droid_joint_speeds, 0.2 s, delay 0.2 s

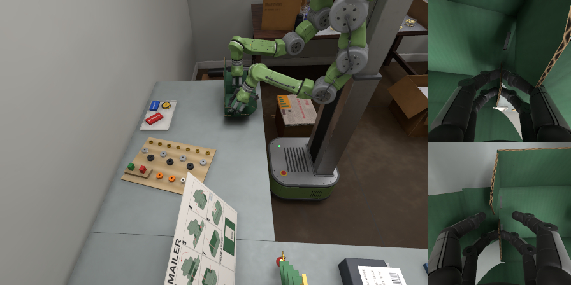R joints -14 -14 48 70 133 130 56, 461 -107 51, 1 0 -100, -1 100 0, 45, tips 18 -31 147, 18 30 147, -18 7 145, -18 -7 145. L joints -22 -21 28 95 138 90 95, 487 103 40, 50 7 -86, -16 99 -2, 0, tips 18 8 145, 18 -5 145, -18 -9 146, -18 5 146. Torso joints 720. Base. Camera 450 1085 852, 11 -67 -73, -99 -7 -8

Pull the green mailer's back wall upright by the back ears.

[0.00, 0.00, 0.00, 0.00, 0.00, 0.00, 0.00, 0.65, 0.000, 0.000, 0.000, 0.000, 0.000, 0.000, 0.000, 0.000, 0.000, 0.000, 0.000, 0.000, -0.04, -0.09, 0.07, 0.11, -0.06, 0.13, -0.04, 0.96, 0.000, 0.021, 0.001, 0.000, -0.025, 0.003, 0.000, -0.018, 0.001, 0.000, 0.028, 0.002, 0.000, 0.000, 0.000, 0.00]
